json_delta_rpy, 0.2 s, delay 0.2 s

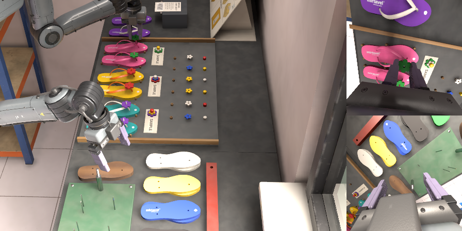R 545 -89 1005, 23 8 -97, 1 -100 -8, 94. L 173 573 885, 0 0 -100, 88 47 0, 29. Base. Camera 1195 -847 2080, -37 62 -69, 87 50 -1

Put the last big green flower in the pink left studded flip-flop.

{"left": {"position": {"x": 0.5, "y": -0.5, "z": -6.4}, "rotation": {"roll": 0.1, "pitch": 0.0, "yaw": 0.1}, "grip": 0.25}}
